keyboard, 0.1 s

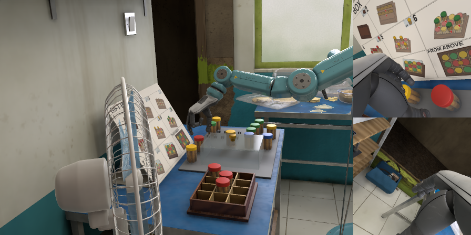R 680 431 1720, 5 100 -2, -91 6 41, 96, tips 15 -12 123, 21 106 124, 4 106 125. L 62 413 1240, 0 100 0, 93 0 37, 34, tips 15 -13 124, 15 -80 125, 6 -44 74. Base. Camera 1300, -2 28 96, 100 6 0

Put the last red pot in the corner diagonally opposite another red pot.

L> a1 f3 w9 q1 x1
